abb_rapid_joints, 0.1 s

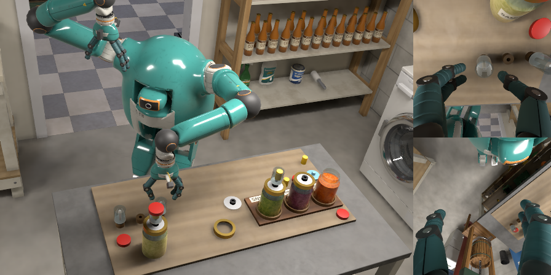R joints 130 60 -51 106 136 -116 3, 282 -115 397, 0 0 -100, 0 100 0, 126, tips 0 -75 146, 12 74 147, -12 74 147. L joints 114 63 -98 85 -70 80 -13, 541 228 120, 0 0 -100, 57 -83 0, 55, tips 0 37 145, 12 -36 147, -12 -36 146. Torso joints 461. Base. Camera 1560 622 1259, -75 -20 -63, -34 94 10
T_ROB_R: MoveAbsJ [130.0,60.0,-51.2,106.2,135.7,-115.7,3.3], vmax, fine, tool0;
T_ROB_R: g_MoveTo 126.1;
T_ROB_R: Set_thumb [0.0,-74.9,145.6];
T_ROB_R: Set_index [11.5,73.6,146.7];
T_ROB_R: Set_middle [-11.5,73.6,146.7];
T_ROB_L: MoveAbsJ [114.3,62.8,-97.6,85.2,-69.7,79.8,-13.5], vmax, fine, tool0;
T_ROB_L: g_MoveTo 55.2;
T_ROB_L: Set_thumb [0.0,36.5,145.2];
T_ROB_L: Set_index [11.5,-36.0,146.7];
T_ROB_L: Set_middle [-11.5,-35.6,146.4];
Set_torso [461.5];
Set_base [0.0,0.0,0.0];

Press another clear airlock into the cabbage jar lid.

T_ROB_R: MoveAbsJ [129.9,60.0,-51.2,106.2,135.7,-115.7,3.3], vmax, fine, tool0;
T_ROB_L: MoveAbsJ [113.6,61.8,-97.8,84.6,-69.8,79.1,-12.0], vmax, fine, tool0;
T_ROB_L: g_MoveTo 55.6;
T_ROB_L: Set_thumb [0.0,36.8,145.3];
T_ROB_L: Set_index [11.5,-36.4,146.4];
T_ROB_L: Set_middle [-11.5,-36.8,146.6];
